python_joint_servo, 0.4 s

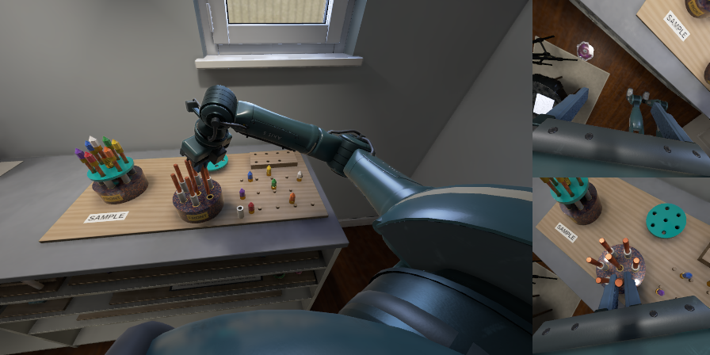R joints 71 35 -59 106 -120 87 37, 540 -104 189, 48 22 -85, 41 -91 -1, 11. L joints -34 130 38 86 123 -90 21, 467 368 296, 0 0 -100, 0 -100 0, 110. Torso joints 402. Base. Head -32 40. Camera 102 -45 490, 65 -40 -65, -52 -85 0
right.servo_j([1.246, 0.611, -1.033, 1.844, -2.087, 1.523, 0.643])
right.gripper.move(0.011)
left.servo_j([-0.585, 2.277, 0.669, 1.503, 2.144, -1.567, 0.359])
left.gripper.move(0.110)
torso.move(0.402)
base.move(0.000, 0.000, 0.000)
head.move(-0.552, 0.704)

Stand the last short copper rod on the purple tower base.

right.servo_j([1.219, 0.618, -1.046, 1.849, -2.111, 1.497, 0.645])
right.gripper.move(0.000)
